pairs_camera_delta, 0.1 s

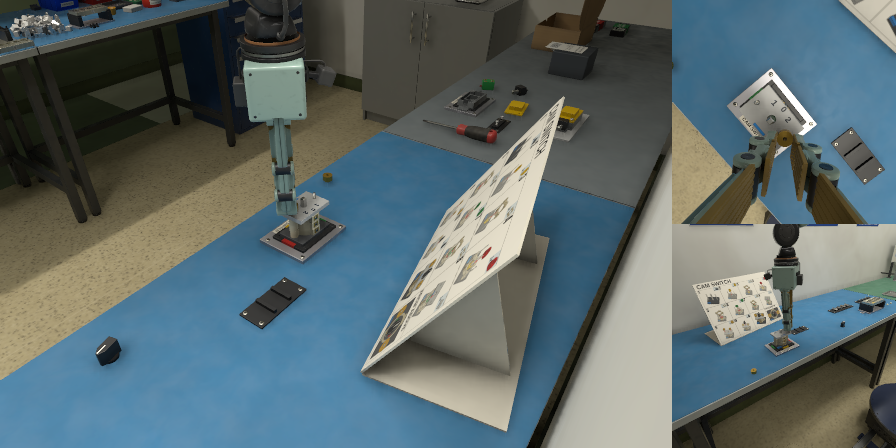R -84 -45 821, 1 81 59, 10 59 -80, 20. Base. Camera 553, -1 -81 -59

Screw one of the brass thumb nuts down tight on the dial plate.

position x=+0 y=-1 z=+3 rotation rx=+0.1 ry=+16.1 rz=+11.8 grip=-5 | base forward=+0 left=+0 turn_left=+0.0
